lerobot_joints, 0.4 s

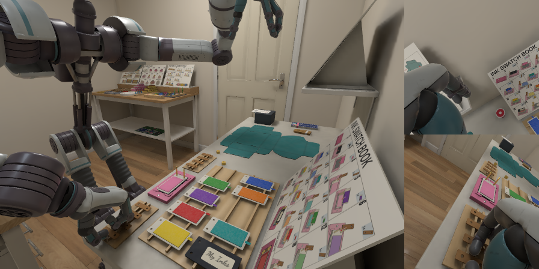R joints 77 72 -81 114 103 -48 -61, 512 -273 13, -1 0 -100, 4 100 0, 2, tips 24 39 134, 28 69 136, 8 54 93. L joints 103 53 -46 118 68 -105 51, 659 240 496, 0 0 -100, -100 0 0, 119, tips 22 14 152, 30 -130 154, 6 -130 154. Torso joints 482. Base. Camera 906 -455 412, -51 78 -36, 84 54 -2
{"right_j1.pos": 76.9, "right_j2.pos": 72.0, "right_j3.pos": -81.2, "right_j4.pos": 113.7, "right_j5.pos": 103.5, "right_j6.pos": -48.4, "right_j7.pos": -61.4, "right_grip.pos": 2, "right_thumb_x.pos": 24.2, "right_thumb_y.pos": 38.9, "right_thumb_z.pos": 134.5, "right_index_x.pos": 27.7, "right_index_y.pos": 69.1, "right_index_z.pos": 136.1, "right_middle_x.pos": 8.5, "right_middle_y.pos": 54.1, "right_middle_z.pos": 92.5, "left_j1.pos": 102.6, "left_j2.pos": 52.5, "left_j3.pos": -45.6, "left_j4.pos": 117.6, "left_j5.pos": 67.8, "left_j6.pos": -105.1, "left_j7.pos": 51.3, "left_grip.pos": 100, "left_thumb_x.pos": 21.5, "left_thumb_y.pos": 13.6, "left_thumb_z.pos": 151.9, "left_index_x.pos": 29.9, "left_index_y.pos": -129.7, "left_index_z.pos": 153.6, "left_middle_x.pos": 5.8, "left_middle_y.pos": -130.2, "left_middle_z.pos": 154.5, "t1.pos": 482.3, "forward.pos": 0.0, "left.pos": 0.0, "turn_left.pos": 0.0}

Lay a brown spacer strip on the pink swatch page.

{"right_j1.pos": 77.2, "right_j2.pos": 72.4, "right_j3.pos": -80.8, "right_j4.pos": 114.3, "right_j5.pos": 103.4, "right_j6.pos": -48.9, "right_j7.pos": -60.9, "right_grip.pos": 0, "right_thumb_x.pos": 25.0, "right_thumb_y.pos": 46.0, "right_thumb_z.pos": 130.7, "right_index_x.pos": 28.6, "right_index_y.pos": 63.8, "right_index_z.pos": 133.0, "right_middle_x.pos": 8.5, "right_middle_y.pos": 53.1, "right_middle_z.pos": 88.5, "left_j1.pos": 102.6, "left_j2.pos": 52.5, "left_j3.pos": -45.5, "left_j4.pos": 117.6, "left_j5.pos": 67.9, "left_j6.pos": -105.1, "left_j7.pos": 51.3, "left_grip.pos": 100, "left_thumb_x.pos": 21.5, "left_thumb_y.pos": 13.6, "left_thumb_z.pos": 151.9, "left_index_x.pos": 29.9, "left_index_y.pos": -129.7, "left_index_z.pos": 153.6, "left_middle_x.pos": 5.8, "left_middle_y.pos": -130.2, "left_middle_z.pos": 154.5, "t1.pos": 482.2, "forward.pos": 0.1, "left.pos": 0.1, "turn_left.pos": 0.0}
